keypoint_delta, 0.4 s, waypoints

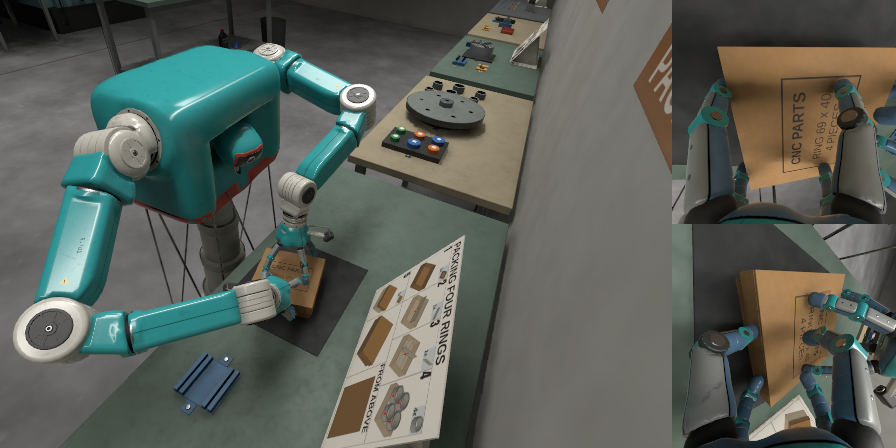R -68 698 546, 14 73 67, 79 -49 37, 67, tips 0 -44 123, 35 0 123, 0 36 123, -44 0 123. L -54 709 649, -4 98 -19, 57 -13 -81, 126, tips 0 72 124, 73 0 123, 0 -72 123, -72 0 123. Base. Camera 766, 6 65 76, 100 -9 0

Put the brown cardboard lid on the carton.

R500503505497500501504494503t500504500i503500500m500503500r502500500 L499500497491499504504499488t500500500i482500505m500510503r500500500 B500500500
